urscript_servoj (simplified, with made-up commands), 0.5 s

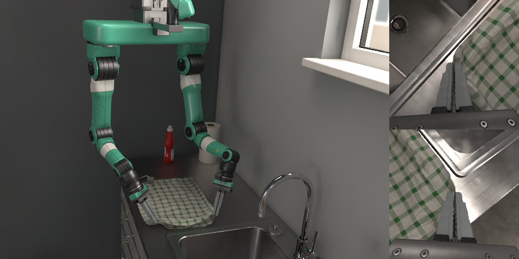R joints -5 -15 96 -155 54 -41, 288 -92 47, 44 38 -81, 60 -80 -4, 2. L joints 11 6 80 -155 77 -68, 348 163 49, 24 -37 -90, -81 -59 3, 3. Torso joints 529. Base. Camera 1565 -688 927, -81 48 -33, 49 87 6
right: servoj([-0.0866, -0.2619, 1.6822, -2.7089, 0.9404, -0.7211])
right: rq_move(247)
left: servoj([0.1852, 0.1003, 1.4046, -2.7069, 1.3467, -1.1782])
left: rq_move(247)
set_torso([0.529])
set_base([0.000, 0.000, 0.0000])

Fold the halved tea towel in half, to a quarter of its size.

right: servoj([-0.1128, -0.3090, 1.8064, -2.7605, 0.9233, -0.7713])
right: rq_move(255)
left: servoj([0.1818, 0.0097, 1.6026, -2.7036, 1.3359, -1.2457])
left: rq_move(255)
set_base([0.000, 0.000, 0.0002])
